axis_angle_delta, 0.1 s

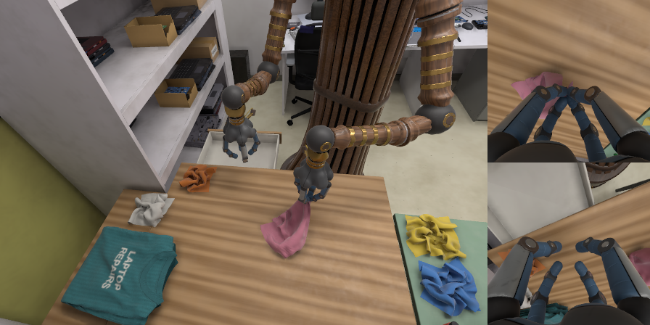R 585 -66 937, 0 0 -100, 50 87 0, 44, tips 0 -32 179, 32 0 179, 0 32 179, -32 0 179. L 539 255 891, 7 1 -100, -98 -16 -7, 5, tips 0 8 178, 13 -4 180, -1 -16 173, -8 -4 177. Base. Camera 1010 542 1699, -38 -55 -74, -74 66 -11

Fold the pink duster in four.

right position: 0.0 0.0 0.0; gripper: 4.4; thumb: 0.0 0.0 0.0; index: 0.0 0.0 0.0; middle: 0.0 0.0 0.0; ring: 0.0 0.0 0.0
left position: -2.2 -0.5 -1.8; rotation: -0.04 0.44 0.90 3.0; gripper: 0.0; thumb: 0.0 -1.5 -0.9; index: -2.5 0.5 -1.6; middle: 0.1 0.9 -0.5; ring: 1.9 0.4 -1.3
base: 0.0 0.0 0.0
